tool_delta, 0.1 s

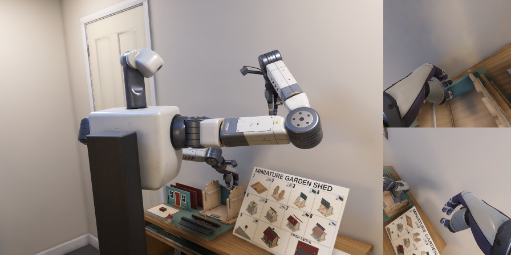R 310 159 1286, 0 100 0, 39 0 92, 14, tips 15 32 124, 23 61 126, 6 61 125, -10 40 66, -21 39 59. L 160 551 1521, 1 100 4, -69 4 -73, 14, tips 14 -33 125, 24 -61 126, 7 -61 125, -10 -41 61, -21 -39 55. Base. Camera 668, -1 15 99, 100 7 0

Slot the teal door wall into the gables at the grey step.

R500500500500500500501t500500500i500501500m500501500r500500500l500500499 L500499485500500500501t500500500i500500500m500499500r500500501l500500501 B500500500
